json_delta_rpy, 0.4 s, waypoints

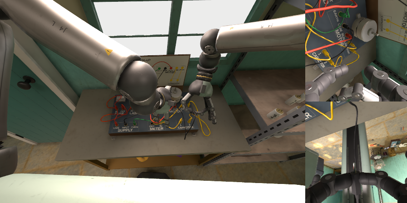R 404 -166 212, -64 18 -74, -26 -96 0, 6, tips 0 -13 128, 23 78 145, 0 10 130, -23 82 144. L 445 -56 251, 56 -34 -75, 74 -19 64, 23, tips 0 21 145, 23 -99 132, 0 -19 147, -23 -102 129. Base. Head 2 53. Camera 135 -2 662, 59 2 -80, 3 -100 0

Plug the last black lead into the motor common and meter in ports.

{"right": {"position": {"x": -1.7, "y": 2.0, "z": 1.2}, "rotation": {"roll": -0.1, "pitch": 0.3, "yaw": 0.0}, "grip": 0.00, "thumb": {"thumb_x": 0.0, "thumb_y": 14.2, "thumb_z": -7.4}, "index": {"index_x": 0.0, "index_y": -0.1, "index_z": 0.1}, "middle": {"middle_x": 0.0, "middle_y": -25.9, "middle_z": -22.0}, "ring": {"ring_x": 0.0, "ring_y": -0.2, "ring_z": 0.1}}, "left": {"position": {"x": 13.4, "y": 4.6, "z": -10.0}, "rotation": {"roll": 2.1, "pitch": 3.6, "yaw": 0.1}, "thumb": {"thumb_x": 0.0, "thumb_y": -0.2, "thumb_z": 0.0}, "index": {"index_x": 0.0, "index_y": -29.3, "index_z": -42.2}, "middle": {"middle_x": 0.0, "middle_y": -0.2, "middle_z": 0.4}, "ring": {"ring_x": 0.0, "ring_y": -0.2, "ring_z": -0.2}}, "base": {"forward": 0.3, "left": -0.1, "turn_left": 0.0}}
